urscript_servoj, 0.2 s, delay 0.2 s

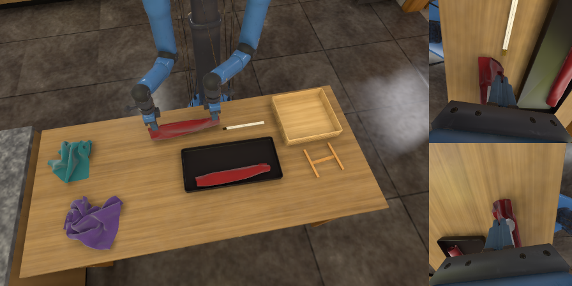R joints 23 -5 119 4 -107 -112, 397 -338 109, 14 0 -99, -99 0 -14, 3. L joints -43 7 105 -6 -106 -49, 397 -48 109, 14 0 -99, 99 0 14, 3. Torso joints 757. Base. Camera 1027 -145 1121, -44 6 -90, 18 98 -2
servoj([0.4055, -0.0852, 2.0702, 0.0611, -1.8589, -1.9593]) # right
rq_move(247) # right
servoj([-0.7457, 0.1214, 1.8329, -0.0989, -1.8530, -0.8591]) # left
rq_move(246) # left
set_torso([0.757])
set_base([0.000, 0.000, 0.0000])

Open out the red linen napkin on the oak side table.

servoj([0.3649, -0.0080, 1.9306, 0.0338, -1.8500, -1.9286]) # right
rq_move(243) # right
servoj([-0.6854, 0.1811, 1.6999, -0.0430, -1.8256, -0.8987]) # left
rq_move(243) # left
